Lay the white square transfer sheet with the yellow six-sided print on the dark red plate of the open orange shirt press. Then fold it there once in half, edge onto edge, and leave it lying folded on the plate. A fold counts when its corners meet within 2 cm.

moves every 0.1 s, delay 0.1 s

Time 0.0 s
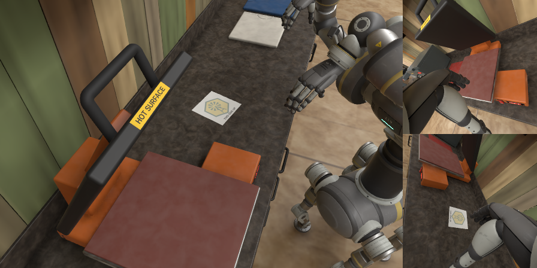C548 R585636504500600500408500460081t512489603i518589604m503590605r489590602l476588586e626659547 L563627395500600500592500540081t513510603i518411604m503410605r489410602l476412586e620607336

hold
Rt500499500i500502500
Rt500493497i500508496m500505498r500502499
Rt499487493i500516491m500512493r500508496l500504497
Rt500483489i500517489m500514491r500515490l499510493
Rt499485489i500516488m500513490r500516489l498515486
Rt499491492i500511491m500511492l498513488
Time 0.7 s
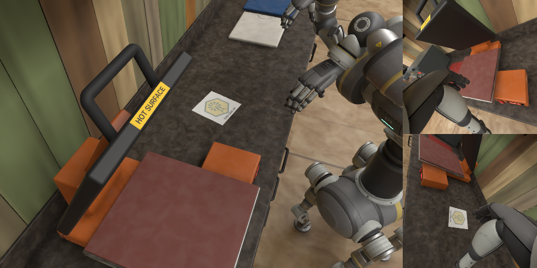C548 R585636504500600500408500460081t512473594i518605596m503603597r489603594l476595580e626659547 L563627395500600500592500540081t513510603i518411604m503410605r489410602l476412586e620607336

Ri500507492m500507494r500508494
Ri500502497
Rl499503496
Rt502499499r500501499 Lt500501500i500498500
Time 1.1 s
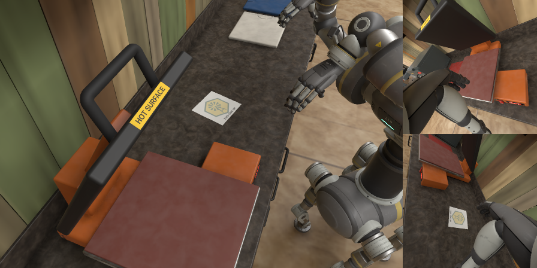C548 R585636504500600500408500460081t511469590i518610590m503610591r489611588l475602574e626659547 L563627395500600500592500540081t513510603i518411604m503410605r489410602l476412586e620607336

Rl499503496 Lt500507497i500492496m500495498r500498499
Lt500514493i500488493m500490494r500492496l499496497
Lt499517489i500483489m500482488r500486492l499491493
Rl499503496 Lt499515488i500484488m500487490r500485490l498485486
Lt499508492m500491493l499487488
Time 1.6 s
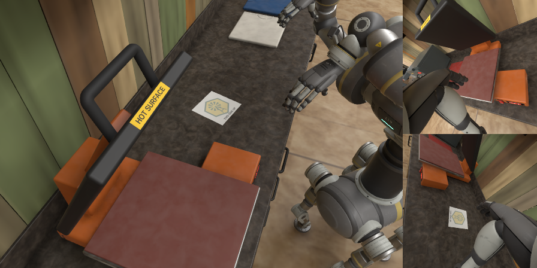C548 R585636504500600500408500460081t513468589i518610590m503610591r489611588l475603573e626659547 L563627395500600500592500540081t512525596i518399599m503398597r489400597l476408583e620607336

Lt501504495i500493493m500494495r500494495l499491491
Li500497496r500495495
Ll499497497
Ll499497496
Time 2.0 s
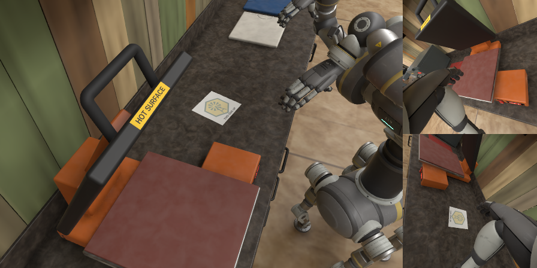C548 R585636504500600500408500460081t513468589i518610590m503610591r489611588l474604571e626659547 L563627395500600500592500540081t513531589i518390590m503390591r489391589l475398574e620607336

R499501500 Ll499497496
R497502500499499500500
R495502500498498499500e496505500
R493503500497497499500e492507499
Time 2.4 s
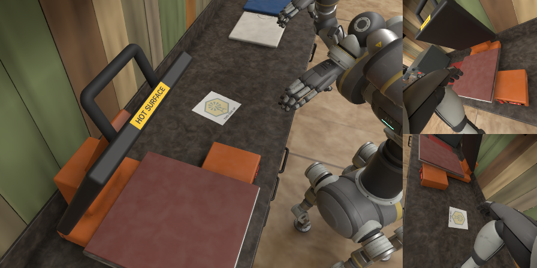C548 R584636504501600499409500459081t513468589i518610590m503610591r489611588l474604571e626660547 L563627395500600500592500540081t513531589i518390589m503389591r489389588l475396571e620607336

R491505499497496499500e493507499
R489506499496496499500e494509499
R487506498496496499500e491508498
R485506497496495499500e489510498
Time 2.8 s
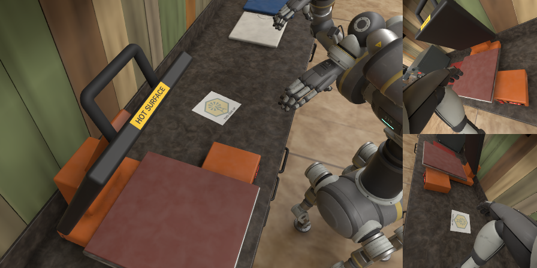C548 R579639504503600493412499453081t513468589i518610590m503610591r489611588l474604571e622664547 L563627395500600500592500540081t513531589i518390589m503389591r489389588l475396571e620607336

R483507496495494499500e487510497
R483507495495493500500e488510497
R483508494495493500500e488508497
R481508492496493499500l500501499e486508496 Le500499500
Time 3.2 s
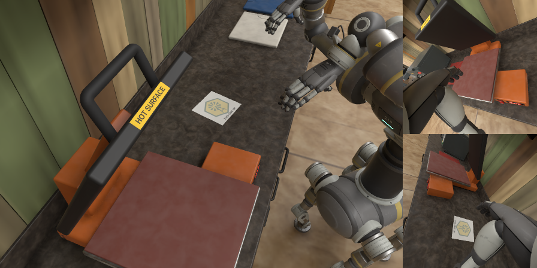C548 R573641502504599487416496446081t513468589i518610590m503610591r489611588l474605571e617668545 L563627395500600500592500540081t513531589i518390589m503389591r489389588l475396571e620607336

R479508491496493499500e484507495 Le501498500
R480507490496493500500e485506494
R481506489496493500500e484505494 Le499500499
R481506488497493500500e484503494
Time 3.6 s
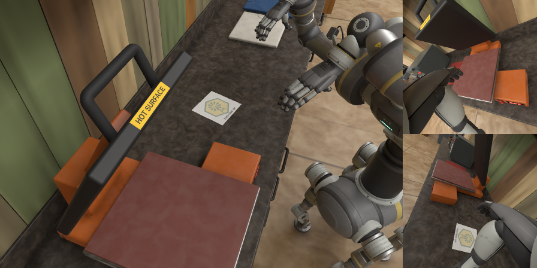C548 R564644497507598481422493437081t513468589i518610590m503610591r489611588l474605570e610671543 L563627395500600500592500540081t513531589i518390589m503389591r489389588l475396571e621606336

R479508487498493500500e487502495
R480507487499494500500e487501495
R484504488499494501500e487501495
R485504489499495501500e488501495
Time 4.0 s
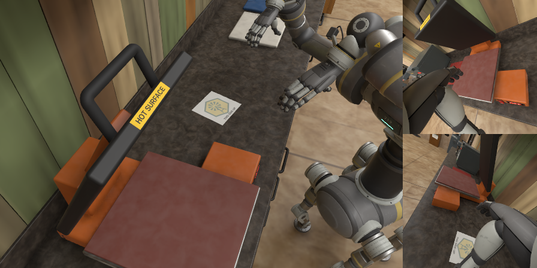C548 R555647492509597479429492430081t513468589i518610590m503610591r489611588l474605570e604671541 L563627395500600500592500540081t513531589i518390589m503389591r489389588l475396571e620607336

R484505489499496501500e489500495
R486504490499496500500e489499495
R489503491500496500500e492497497
R490503492500497501500e493498497
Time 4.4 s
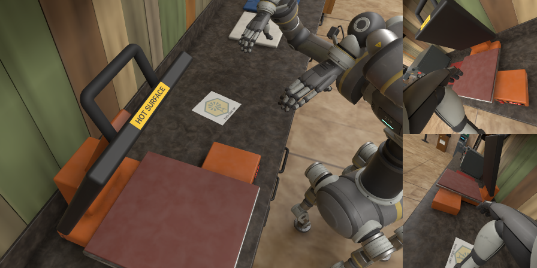C548 R548649486510597479435491425081t513468589i518610590m503610591r489611588l474605570e599670539 L563627395500600500592500540081t513531589i518390589m503389591r489389588l475396571e620607336

R491503494500498501500e494499497
R493502495500498501500e496499498
R496501497e496499498
R497501498500499500500
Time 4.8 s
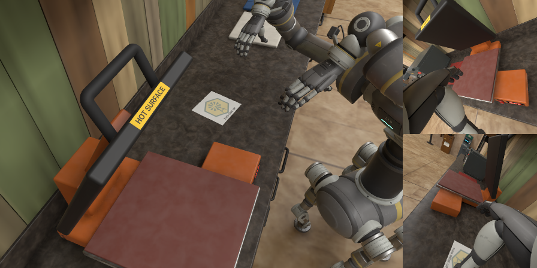C548 R545650484510597479437490423081t513468589i518610590m503610591r489611588l474605570e597670538 L563627395500600500592500540081t513531589i518390589m503389591r489389588l475396571e620607336

R497501498
hold
hold
hold
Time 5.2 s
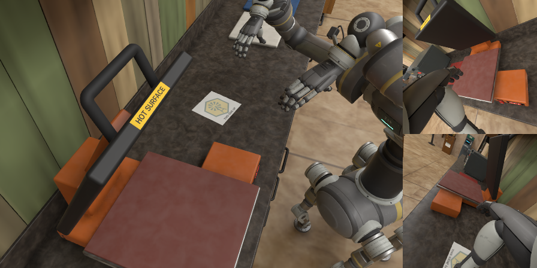C548 R545650484510597479438490422081t513468589i518610590m503610591r489611588l474605570e597669538 L563627395500600500592500540081t513531589i518390589m503389591r489389588l475396571e620607336

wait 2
R500500500
R498500499
R496501498500499500500e498500499
R494502496501498501500e496500498
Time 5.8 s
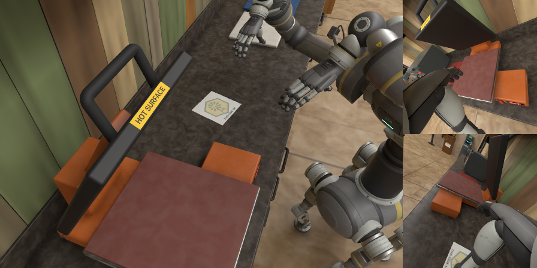C548 R543651483510597480439490422081t513468589i518610590m503610591r489611588l474605570e596669537 L563627395500600500592500540081t513531589i518390589m503389591r489389588l475396571e620607336

R493503495501498501500e494498497
R491503494501498501500e495497498
R489503494501498501500e494496497
R489504494501498501500e494495497
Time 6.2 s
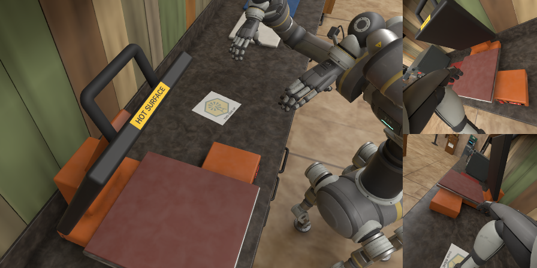C548 R540652481510598482441491420081t513468589i518610590m503610591r489611588l474605570e594667536 L563627395500600500592500540081t513531589i518390589m503389591r489389588l475396571e620607336

R488504494501498501500e494495497
R486506493502498501500e494494497
R485506494502498502500e495493498
R486506496502498502500e494493497
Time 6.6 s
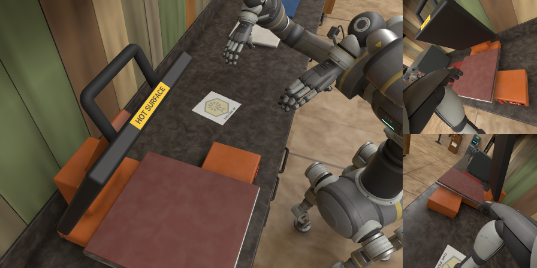C548 R534654478508598485444492418081t513468589i518610590m503610591r489611588l474605570e592664535 L563627395500600500592500540081t513531589i518390589m503389591r489389588l475396571e620607336

R486507497503499502500
R485507499503499502500e496492498
R485508501503499502500e499492500
R485508502503500502500e499492500
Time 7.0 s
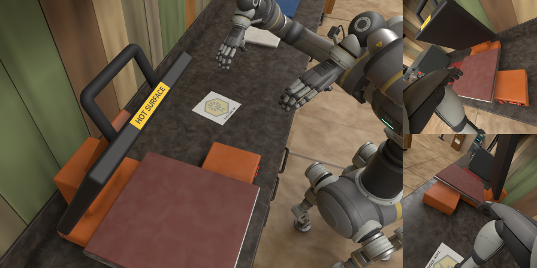C548 R527658478506599489446494416081t513468589i518610590m503610591r489611588l474605570e590661534 L563627395500600500592500540081t513531589i518390589m503389591r489389588l475396571e620607336

R486509504503500502500e500494500
R487508505503501502500e500494500
R489509507504501502500e501493501
R489509508503501502500e501494501
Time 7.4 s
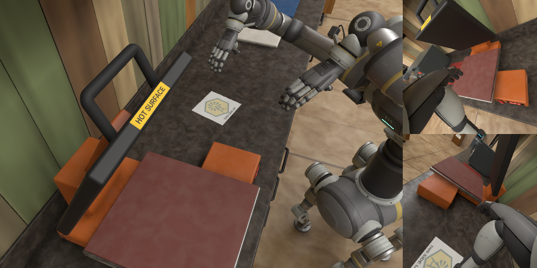C548 R521662481503600495445497417081t513468589i518610590m503610591r489611588l474605570e590658534 L563627395500600500592500540081t513531589i518390589m503389591r489389588l475396571e620607336

R489509508503501501500e503495502
R492507508502501501500e501494501
R493506508502501501500e501496501
R493507507502501501500
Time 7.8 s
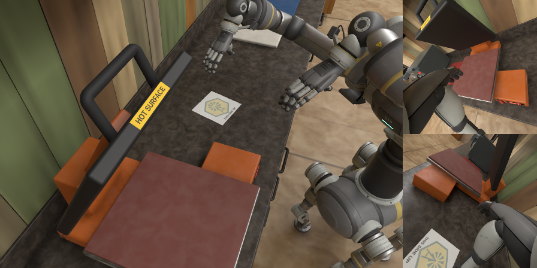C548 R517665484501600498444499417081t513468589i518610590m503610591r489611588l474605570e590656535 L563627395500600500592500540081t513531589i518390589m503389591r489389588l475396571e620607336

R495506506502501501500
R497504505
R498503504
hold
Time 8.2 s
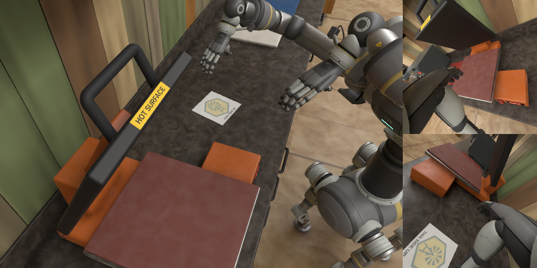C548 R515667486500600500443500418081t513468589i518610590m503610591r489611588l474605570e591656535 L563627395500600500592500540081t513531589i518390589m503389591r489389588l475396571e620607336

hold
hold
R499503499 L499503500e494507500
R498512499501500499500e497508499 L496512499500500499500e479526497
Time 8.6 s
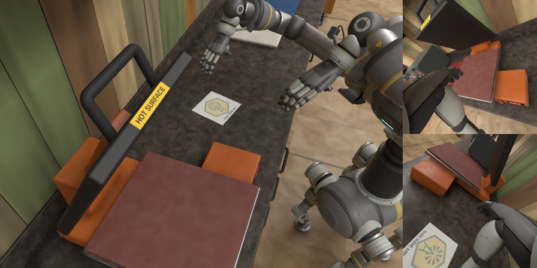C548 R515667486500600500443500418081t513468589i518610590m503610591r489611588l474605570e591656535 L563627395500600500592500540081t513531589i518390589m503389591r489389587l475396571e619608336

R496522499e496518500 L494522498501500498500e465545495
R495528498501500499500e498520501 L493528497e461552496
R498525499e504512504 L498524499e472538496
R504516502499500501500e511498505 L505516502e487518496
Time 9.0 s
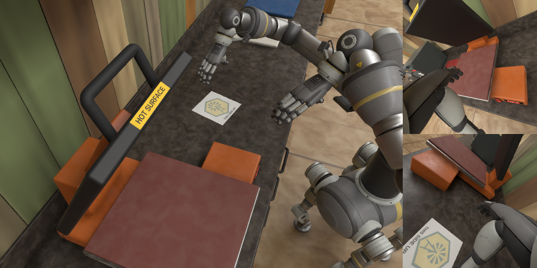C548 R513680486502600502443503418081t513468589i518610590m503610591r489611588l474605570e590663536 L560639394502600502592497540081t513531589i518390589m503389591r489389587l475396571e605628334

R506509502e513490504 L508510503e494508497
R503505500499500501500e510490501 L505506502499500501500e497504499
R500499500e508493501 L502500501e499498499
Re502496500 L504496502500500501500
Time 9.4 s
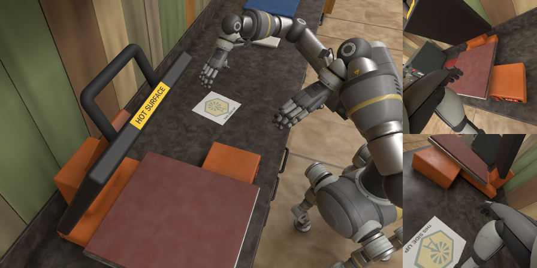C548 R515681486500600500443500418081t513468589i518610590m503610591r489611588l474605570e595659536 L563641395500600500592500540081t513531589i518390589m503389591r489389587l475396571e603629333

R502498501500500501500 L503498501
hold
hold
R499513500
